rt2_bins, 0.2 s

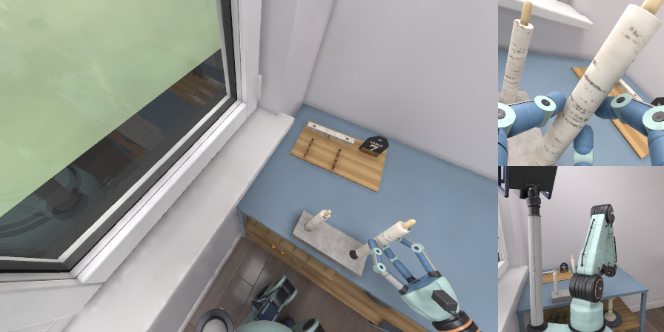R 312 125 183, 23 95 -19, 96 -25 -9, 25, tips 0 -23 147, 15 12 145, -16 12 145. Base. Head 54 60. Camera 17 264 656, 29 40 -87, 81 -59 0

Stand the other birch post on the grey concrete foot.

0 123 120 121 142 117 138 236 128 128 128 128 128 128 128 128 128 128 128 128 128 128
